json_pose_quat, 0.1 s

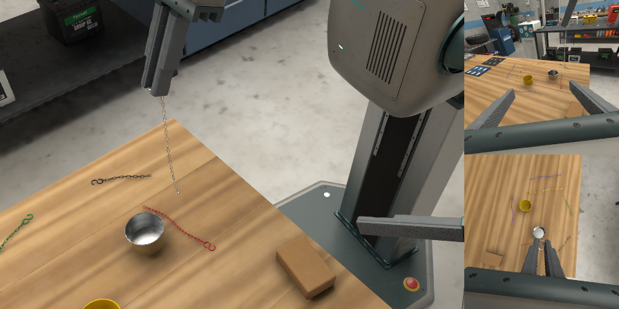R 559 11 330, 38 5 -92, 14 -99 1, 13. L 479 357 254, 53 -75 -41, -81 -58 1, 128. Camera 746 523 761, -35 -58 -74, -85 52 0
{"right": {"position": [0.559, 0.011, 0.330], "rotation": [0.011, -0.978, -0.070, -0.194], "gripper": 0.013}, "left": {"position": [0.479, 0.357, 0.254], "rotation": [0.254, 0.747, -0.380, 0.483], "gripper": 0.128}}

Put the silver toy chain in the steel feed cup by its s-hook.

{"right": {"position": [0.603, 0.021, 0.331], "rotation": [0.015, -0.975, -0.082, -0.205], "gripper": 0.010}, "left": {"position": [0.478, 0.357, 0.254], "rotation": [0.253, 0.747, -0.380, 0.483]}}
